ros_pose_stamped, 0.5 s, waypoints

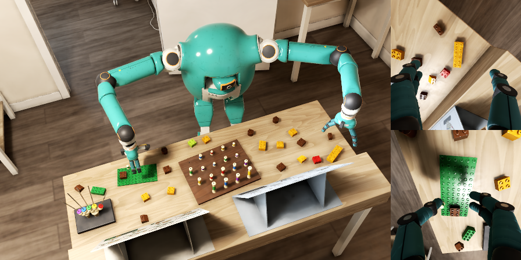R 492 -442 852, 1 -1 -100, 99 16 1, 51, tips 0 -35 146, 12 34 147, -12 34 147. L 483 498 908, 0 1 -100, 70 71 1, 126, tips 0 75 145, 12 -74 147, -12 -74 147. Base. Camera 1487 -147 2362, -61 0 -79, 8 100 -6
right_pose: {position: {x: 0.4919, y: -0.4417, z: 0.8518}, orientation: {x: 0.648, y: 0.762, z: 0.002, w: 0.007}}
right_gripper: {position: 0.0513}
right_thumb: {thumb_x: 0.0000, thumb_y: -0.0347, thumb_z: 0.1458}
right_index: {index_x: 0.0115, index_y: 0.0336, index_z: 0.1469}
right_middle: {middle_x: -0.0115, middle_y: 0.0337, middle_z: 0.1467}
left_pose: {position: {x: 0.4829, y: 0.4982, z: 0.9084}, orientation: {x: 0.378, y: 0.926, z: 0.003, w: 0.000}}
left_gripper: {position: 0.1261}
left_thumb: {thumb_x: 0.0000, thumb_y: 0.0751, thumb_z: 0.1454}
left_index: {index_x: 0.0115, index_y: -0.0741, index_z: 0.1465}
left_middle: {middle_x: -0.0115, middle_y: -0.0741, middle_z: 0.1465}
base: {forward: 0.0000, left: 0.0000, turn_left: 0.000}

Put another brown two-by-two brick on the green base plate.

right_pose: {position: {x: 0.4864, y: -0.3194, z: 0.8349}, orientation: {x: 0.577, y: 0.817, z: -0.003, w: -0.001}}
right_gripper: {position: 0.0514}
right_thumb: {thumb_x: 0.0000, thumb_y: -0.0351, thumb_z: 0.1458}
right_index: {index_x: 0.0115, index_y: 0.0334, index_z: 0.1470}
right_middle: {middle_x: -0.0115, middle_y: 0.0336, middle_z: 0.1468}
left_pose: {position: {x: 0.4830, y: 0.4982, z: 0.9084}, orientation: {x: 0.378, y: 0.926, z: 0.003, w: 0.000}}
base: {forward: 0.0000, left: -0.0001, turn_left: 0.000}
